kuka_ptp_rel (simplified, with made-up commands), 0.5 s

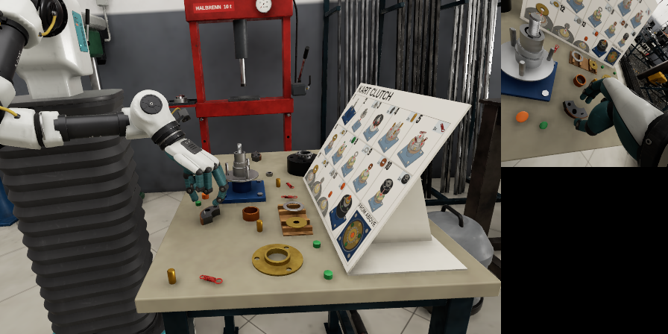R joints -19 45 112 12 -63 57, 370 -456 900, 1 0 -100, 84 -55 0, 41, tips 15 19 124, 24 75 125, 6 75 125, -10 41 66, -21 39 60. Torso joints 443. Base. Camera 343 -1102 1185, 19 93 -32, 97 -22 -5

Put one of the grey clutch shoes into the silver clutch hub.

PTP_REL {A1 1.35, A2 -3.46, A3 -2.72, A4 -1.71, A5 1.31, A6 -2.66}
GRIP(41.6)
